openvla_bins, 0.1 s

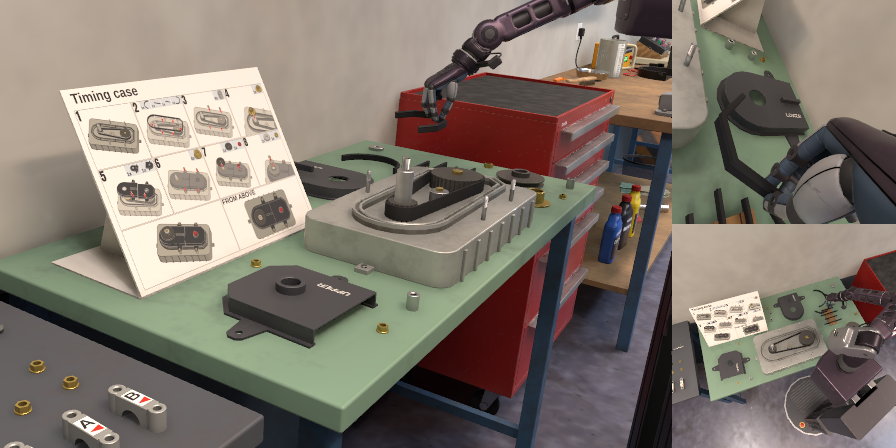R 223 -236 1641, -7 94 33, -98 0 -20, 0, tips 13 32 104, 20 44 106, 5 45 105, -9 36 47, -18 35 43. Base. Camera 455, 7 -94 -33

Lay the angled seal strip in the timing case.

128 128 128 128 128 128 0 128 128 128 128 128 128 128 128 128 128 128 128 128 128 128 105 127 140
